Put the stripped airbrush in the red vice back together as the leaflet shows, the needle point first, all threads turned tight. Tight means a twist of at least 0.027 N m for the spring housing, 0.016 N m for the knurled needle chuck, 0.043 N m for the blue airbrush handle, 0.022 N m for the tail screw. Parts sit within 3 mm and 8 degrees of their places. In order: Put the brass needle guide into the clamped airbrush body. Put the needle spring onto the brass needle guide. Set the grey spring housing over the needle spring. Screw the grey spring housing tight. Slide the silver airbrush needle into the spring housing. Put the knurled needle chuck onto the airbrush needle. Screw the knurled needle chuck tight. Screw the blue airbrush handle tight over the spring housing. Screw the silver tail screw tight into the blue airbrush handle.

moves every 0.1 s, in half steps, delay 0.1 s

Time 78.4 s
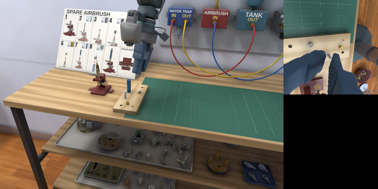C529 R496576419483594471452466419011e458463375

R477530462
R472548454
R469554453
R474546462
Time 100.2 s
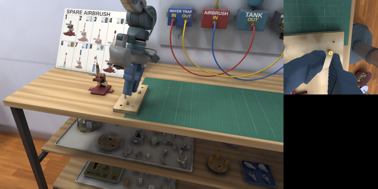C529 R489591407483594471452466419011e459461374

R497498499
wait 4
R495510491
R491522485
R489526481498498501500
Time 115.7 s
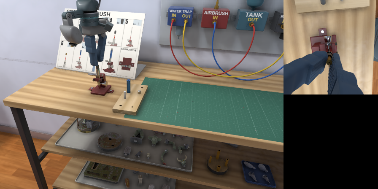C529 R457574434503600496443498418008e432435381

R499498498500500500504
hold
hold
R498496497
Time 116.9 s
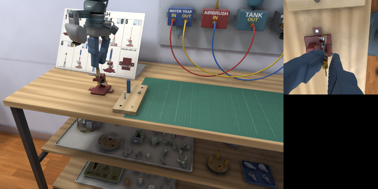C529 R459575430494599491444489418013e438438380

R495498513
R467498530
R459498526
R470498509
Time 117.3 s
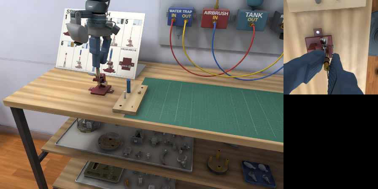C529 R457575433493599491444489418012e435439382

R501498484
R532498465
R541498471
R526498489
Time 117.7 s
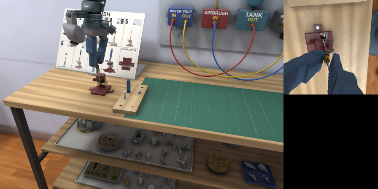C529 R459575431494599492444489418013e437438380

R496498512
R467498530
R458498527
R470498509
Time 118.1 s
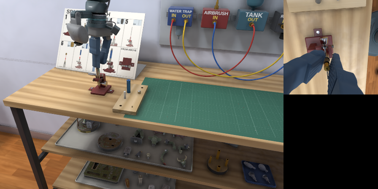C529 R457575433493599491444489418012e435439382

R501498484
R532496465
R540496470
R526498489
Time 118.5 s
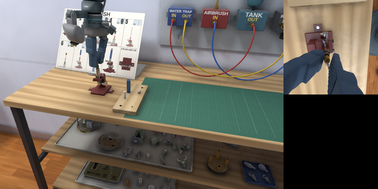C529 R459575431494599491444489418013e437438380

R496498512
R467498530
R459498526
R472498509
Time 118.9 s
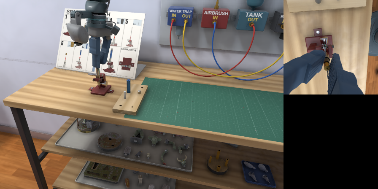C529 R457575433493599491444489418012e435439382

R501498484
R532496465
R540498470
R526498489
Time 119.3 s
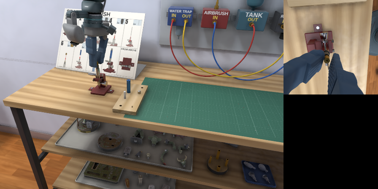C529 R459575431494599491444489418013e437438380

R495498513
R466498531
R458498527
R470498509
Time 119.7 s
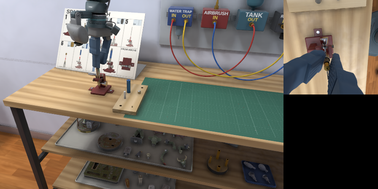C529 R457575433493599491444489418012e435439382

R501498484
R532498465
R540498470
R528498488
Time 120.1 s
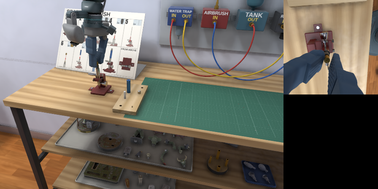C529 R459575431494599492444489418013e437438380

R498498511
R467498530
R458498527
R470498509
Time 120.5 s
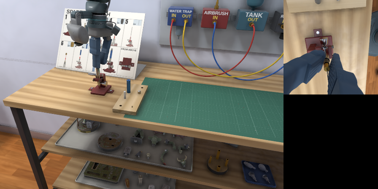C529 R457575433493599491444489418012e435439382

R501498484
R532496465
R540498470
R526498489
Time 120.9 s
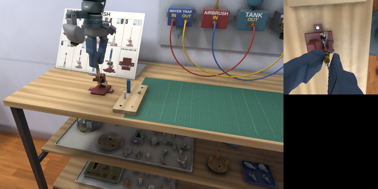C529 R459575431494599492444489418013e437438380

R503498508
R484498516
R479498512
R487498506
